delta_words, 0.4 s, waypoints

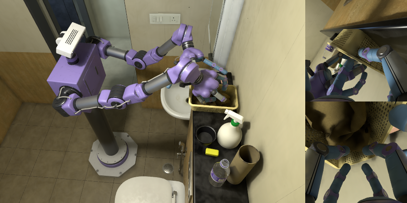R 263 893 683, 63 77 12, 67 -61 42, 46, tips 0 -33 179, 33 0 179, 0 33 179, -33 0 179. L 176 914 772, 20 50 -84, 7 85 52, 21, tips 0 20 179, 146 0 158, 0 -20 180, -146 0 157. Camera 2383, -5 81 59, 100 6 0

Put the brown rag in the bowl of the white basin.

R right 14 down 30 near 1 tipnear 2 cw 1 tipleft 1 open 1t500500500i500500500m500500500r500500500 L right 0 tipaway 0 close 15t500492500i500500500m500508500r500500500
